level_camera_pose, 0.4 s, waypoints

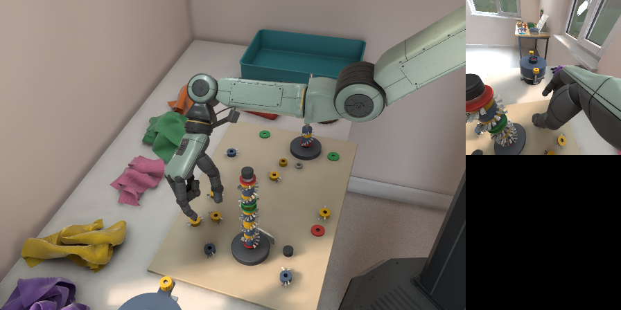R -104 780 678, 31 88 -36, -75 0 -66, 32, tips 20 21 148, 19 92 150, 8 52 89, -13 49 80. Camera 960, -3 68 73, 100 5 0
R474695419531588464425500434032t500500500i500500500m500500500r500500500

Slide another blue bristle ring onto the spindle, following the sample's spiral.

R474707419531588464425500434033t500499500
